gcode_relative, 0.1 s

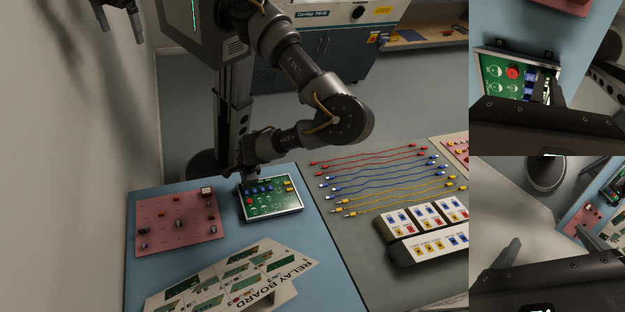R 355 60 513, 0 0 -100, -34 94 0, 110. L 213 445 53, 0 0 -100, -47 -88 0, 12. Camera 560 717 813, -43 -42 -80, -74 67 5

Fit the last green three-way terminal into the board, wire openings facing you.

T2 G91 G1 X-0.1 Y0.4 Z-0.5 A0.0 B0.0 C0.0 S21.7
